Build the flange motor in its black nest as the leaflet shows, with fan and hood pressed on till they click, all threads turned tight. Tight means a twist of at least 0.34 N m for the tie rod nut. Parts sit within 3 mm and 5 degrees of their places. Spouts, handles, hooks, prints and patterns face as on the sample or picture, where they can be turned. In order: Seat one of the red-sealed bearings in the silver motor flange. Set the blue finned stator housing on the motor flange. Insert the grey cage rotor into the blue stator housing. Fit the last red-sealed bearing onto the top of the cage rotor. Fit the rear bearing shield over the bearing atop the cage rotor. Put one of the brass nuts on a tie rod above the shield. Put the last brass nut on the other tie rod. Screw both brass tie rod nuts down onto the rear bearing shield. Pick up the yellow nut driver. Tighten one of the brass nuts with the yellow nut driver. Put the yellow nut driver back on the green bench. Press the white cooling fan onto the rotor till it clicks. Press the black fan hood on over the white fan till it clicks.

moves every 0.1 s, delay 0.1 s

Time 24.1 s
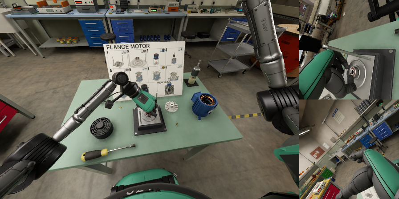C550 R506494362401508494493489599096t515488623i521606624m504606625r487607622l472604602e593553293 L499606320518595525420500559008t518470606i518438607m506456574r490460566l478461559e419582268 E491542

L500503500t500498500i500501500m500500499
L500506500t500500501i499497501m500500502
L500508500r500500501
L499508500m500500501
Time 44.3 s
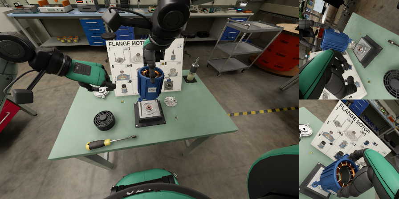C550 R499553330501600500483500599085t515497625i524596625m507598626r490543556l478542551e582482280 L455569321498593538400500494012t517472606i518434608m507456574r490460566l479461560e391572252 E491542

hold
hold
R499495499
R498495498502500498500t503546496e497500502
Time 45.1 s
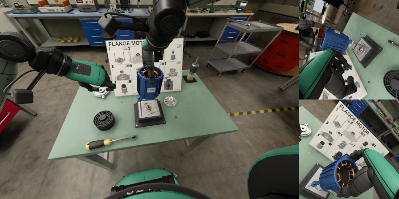C550 R497553330504600503482498598085t516497625i524596625m507598626r490543556l478542551e580483282 L455569321498593538400500494012t517472606i518434608m507456574r490460566l479461560e391572252 E491542

R497496497502500498500e497505506
hold
hold
hold
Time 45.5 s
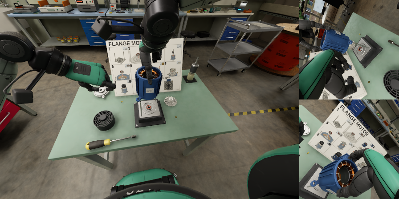C550 R497553330507600505482497598085t516497625i524596625m507598626r490543556l478542551e580484284 L455569321498593538400500494012t517472606i518434608m507456574r490460566l479461560e391572252 E491542

hold
R500495498501500500500
R500494497
hold
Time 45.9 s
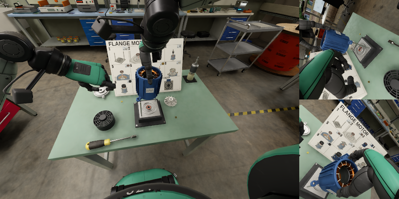C550 R497553330507600505482496598085t516497625i524596625m507598626r490543556l478542551e580484284 L455569321498593538400500494012t517472606i518434608m507456574r490460566l479461560e391572252 E491542

hold
hold
R501495499501499500500
R502495499501498500500e506507503
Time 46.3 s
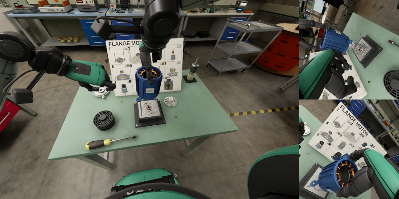C550 R497552329507600505482496598085t516497625i524596625m507598626r490543556l478542551e580484284 L455569321498593538400500494012t517472606i518434608m507456574r490460566l479461560e391572252 E491542

R503494499e508509504
R503495500501499500500e506508504
R502495499e503504501
R501495498500499500500e501502500
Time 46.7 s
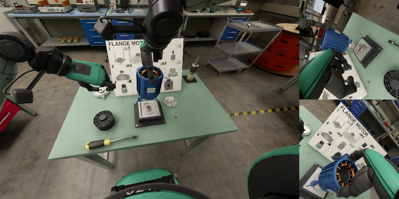C550 R498552330507600506480496598085t516497625i524596625m507598626r490543556l478542551e582488286 L455569321498593538400500494012t517472606i518434608m507456574r490460566l479461560e390572252 E491542

Re500500499
hold
R500495499501500500500
R500497499
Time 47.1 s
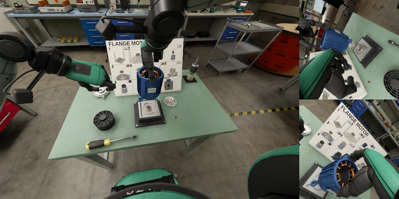C550 R498552330507600505480496598085t516497625i524596625m507598626r490543556l478542551e583488286 L455569321498593538400500494012t517472606i518434608m507456574r490460566l479461560e391572252 E491542

R500498499e499504503
R500499499e501509506
R500499499e501509506
R500500498e499504503
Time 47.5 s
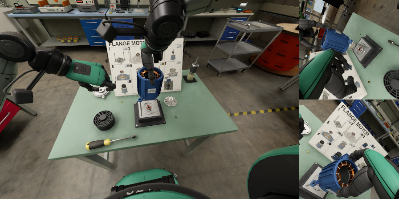C550 R498554330507600505480496598085t516497625i524596625m507598626r490543556l478542551e584491288 L455569321498593538400500494012t517472606i518434608m507456574r490460566l479461560e391572252 E491542

R500500498501501500500t500546496i496475501e499500501
R500500498e498500501
R500500498500500500500e499500500
Re499500500
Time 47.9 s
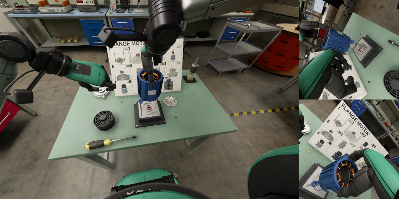C550 R498556330507600506480496598085t516497625i524596626m507598626r490543556l478542551e583492289 L455569321498593538400500494012t517472606i518434608m507456574r490460566l479461560e391572252 E491542

hold
hold
hold
R499500498501500499500
R497506498501500498500e494506507
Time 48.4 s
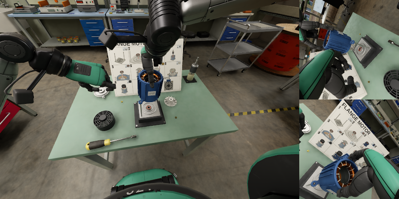C550 R498557330507600506480496598085t516497625i524596626m507598626r490543556l478542551e583492289 L455569321498593538400500494012t517472606i518434608m507456574r490460566l479461560e391572252 E491542

R497511497501500497500e491511511
R497514498500501497500
R499516498500501498500
R500518498
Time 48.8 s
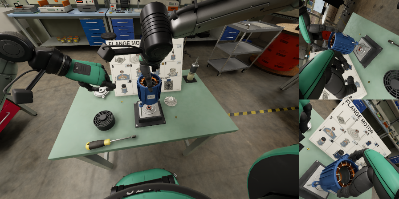C550 R497564329511599506481496598085t515497625i524596626m507598626r490543556l478542551e580495293 L455569321498593538400500494012t517472606i518434608m507456574r490460566l479461560e391572252 E491542

R501520498
R501521498
R500519498e497512508
R500514498
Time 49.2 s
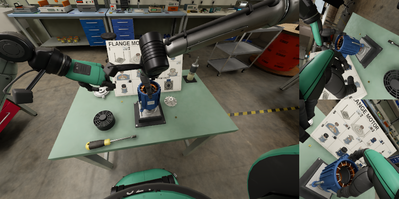C550 R497572329511599507481495598085t515497625i524596626m507598626r490543556l478542551e578497295 L455569321498593538400500494012t517472606i518434608m507456574r490460566l479461560e391572252 E491542

R501506499
hold
hold
hold
R500501498
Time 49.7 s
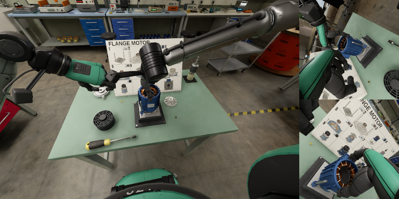C550 R497576329511599506481496598085t515497625i524596626m507598626r490543556l478542551e577500297 L455569321498593538400500494012t517472606i518434608m507456574r490460566l479461560e391572252 E491542

R500506498e499508504
R500509498e499512506
R500509498e499510505
R501507498e499507503
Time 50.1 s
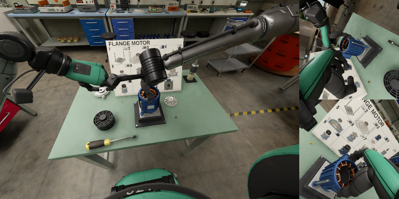C550 R497579329511599507481496598085t515497625i524596626m507598626r490543556l478542551e577503299 L455569321498593538400500494012t517472606i518434608m507456574r490460566l479461560e391572252 E491542

R501505498e500508503
R500503498
R500503498t502546496i496475500
R500503498
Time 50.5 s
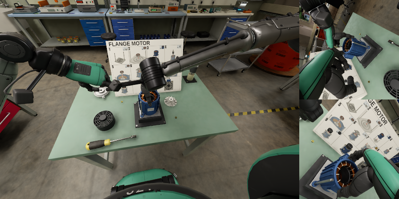C550 R497584329511599507481495598085t515497625i523596626m507598626r490543556l478542551e577507300 L455569321498593538400500494012t517472606i518434608m507456574r490460566l479461560e391572252 E491542

R500505498
R500507497e499510503
R500509497e499508503
Re499505502
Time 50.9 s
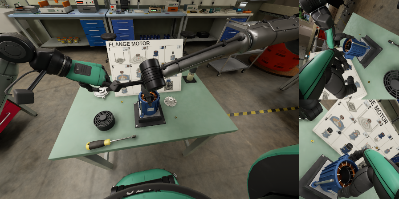C550 R497584330511599507482495598085t514498625i523596626m506599626r490543556l478542551e577508301 L455569321498593538400500494012t517472606i518434608m507456574r490460566l479461560e391572252 E491542

R501508496t505545496
hold
hold
R501501496
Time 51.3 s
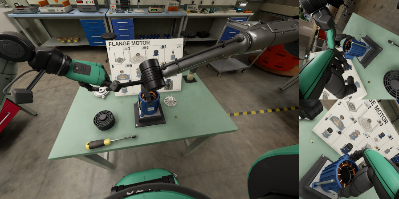C550 R497584330511599507482495598084t514498625i523596626m506599625r490543556l478542551e577508301 L455569321498593538400500494012t517472606i518434608m507456574r490460566l479461560e391572252 E491542

R501499496t504534499i497481501m501481499
R500498496t500511501i499493501m501493500
Rt499500500i500501500m500501500
Rt499499500i500501500m500501500
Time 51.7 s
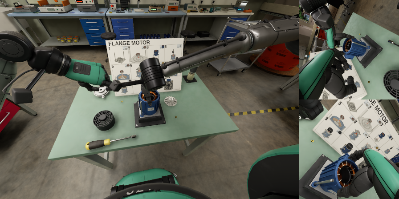C550 R497584329511599506481496598086t515498625i523597625m506600625r490543556l478542551e577508300 L455569321498593538400500494012t517472606i518434608m507456574r490460566l479461560e391572252 E491542

Rt499498500i499501500m500501500
Rt499498500i499501500m500501500
hold
Ri500499501
Rm501498500
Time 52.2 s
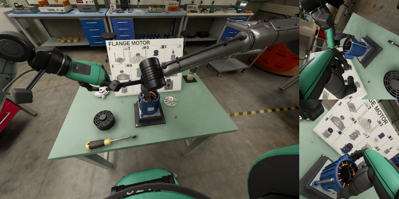C550 R497583329511599507481496598093t514495624i523601625m506604625r490543556l478542551e577507301 L455568321498593538400500494012t517472606i518434608m507456574r490460566l479461560e391572252 E491542

Rm501498501
Ri500497501
Rm500497501
Ri499497501
R501499499t500497499i499500500m500500501
R500493499t501494499i500503499m500501500r500499502l500498504
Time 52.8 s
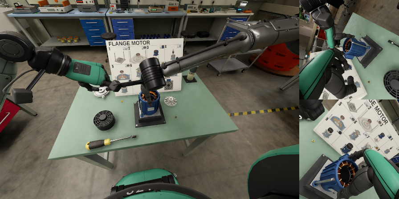C550 R497583329511599507481496598093t514495624i523601626m506604626r490543556l478542551e577507301 L455568321498593538400500494012t517472606i518434608m507456574r490460566l479461560e391572252 E491542

R500485499t501494499i500504499m500502500r500498506l500499503
R502476499i501504499r500498504l501498506
R507472499m500502499r500498506l501499504
R521473500r500499505l501499504e527495485
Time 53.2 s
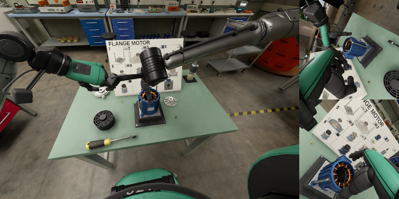C550 R498575329511599507481496598096t514488623i523606624m506606626r490541561l479539557e580504298 L455568321498593538400500494012t517472606i518434608m507456574r490460566l479461560e391572252 E491542

R537477501e541502478
R547480502l500500502e549507471
R549480503r500500502e548511467
R549480503r500500501e545515464
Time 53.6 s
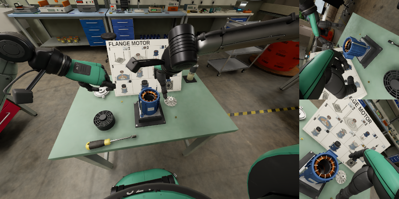C550 R513567329511599507481495598096t515488623i524606624m506607625r490540565l479539559e594505290 L455569321498593538400500494012t517472606i518434608m507456574r490460566l479461560e390572252 E491542

R548480503e541518463
R548480503e536521462
R548479503e531525463
R548480502
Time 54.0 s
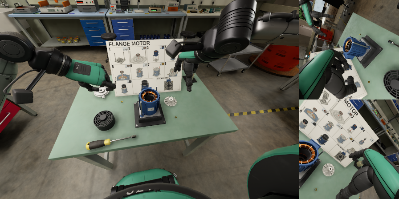C550 R536557331511599507481495598096t515488623i524606624m506607625r490540566l478539560e615516270 L455569321498593538400500494012t517472606i518434608m507456574r490460566l479461560e391572252 E491542

R548480503499500499500
R546481503
R542483503
R531486502500500500500
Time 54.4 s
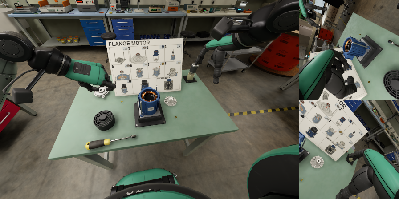C550 R554550332511599506481496598096t515488623i524606624m506607625r490540566l478539560e621524259 L455568321498593538400500494012t517472606i518434608m507456574r490460566l479461560e390572252 E491542

R520491502
R510496501
hold
R500499500
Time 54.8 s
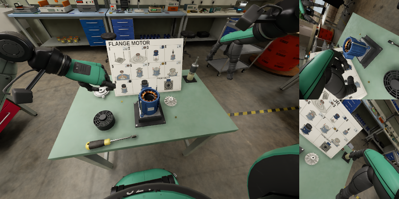C550 R562547332511599506481496598096t515488623i524606624m506607625r490540566l478539560e623529254 L455568321498593538400500494012t517472606i518434608m507456574r490460566l479461560e391572252 E491542

hold
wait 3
R500500501
hold
hold
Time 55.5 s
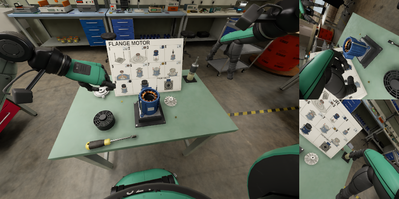C550 R562547332511599506481496598096t515488623i524606624m506607625r490540566l478539560e623529255 L455568321498593538400500494012t517472606i518434608m507456574r490460566l479461560e391572252 E491542

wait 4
R501500500500501500500
R502500500500502501500
R503500500499503501500
R503500500499503501500
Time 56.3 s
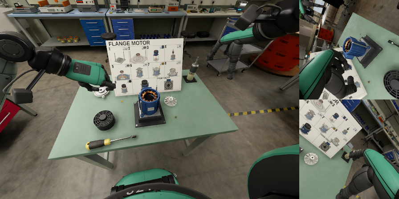C550 R562547332511599506483496598096t515488623i524606624m506607625r490540566l478539560e623529254 L455568321498593538400500494012t517472606i518434608m507456574r490460566l479461560e391572252 E491542

R503500499500503502500
R503500499500504502500
R503500500500504502500
R502500500499504502500
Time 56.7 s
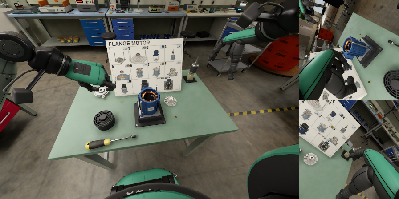C550 R563547332508600505488496599096t515488623i524606624m506607625r490540566l478539560e623530254 L455568321498593538400500494012t517472606i518434608m507456574r490460566l479461560e391572252 E491542

R502500500499505502500
R502500500499505502500e500500500
R501501500499504502500e500500500
R500501500499504502500e500500500
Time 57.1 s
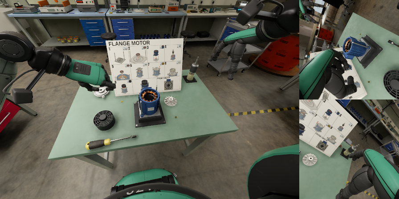C550 R564547332505600503495497600096t515488623i524606624m506607625r490540566l478539560e623530254 L455568321498593538400500494012t517472606i518434608m507456574r490460566l479461560e391572252 E491542

R500500500500504502500e500500500
R500500500500504502500e500499501
R499500500499504502500e500498501
R498500500499504502500e499498502
